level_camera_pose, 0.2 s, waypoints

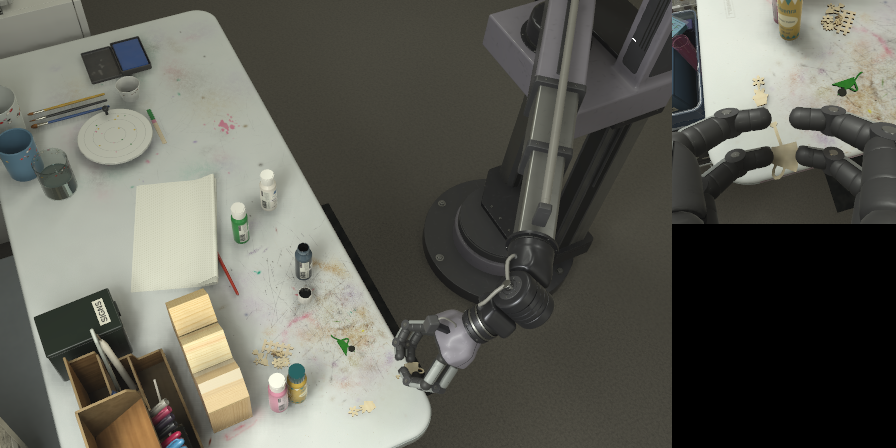R 148 1149 533, -70 70 -14, -20 1 98, 12, tips 18 -16 129, 18 12 128, -18 17 131, -18 -17 131. Camera 1214, 2 81 59, 100 -3 0
R537787383430570486480501598012t500500500i500500500m500500500r500500500

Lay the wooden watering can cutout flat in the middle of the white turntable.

R537781383431571486480501598012m500495497r500505498
